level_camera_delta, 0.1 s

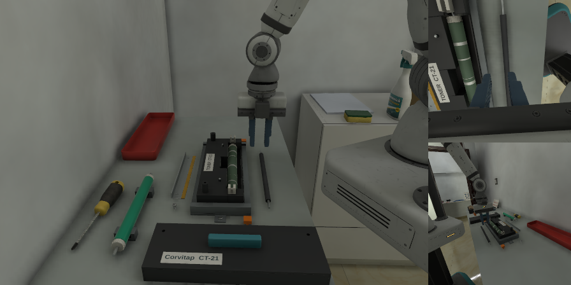R 105 331 704, 0 100 0, 100 0 -7, 25. Base. Camera 422, -1 43 90, 100 2 0

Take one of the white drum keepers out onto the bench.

R466494562500500499504 B500500500
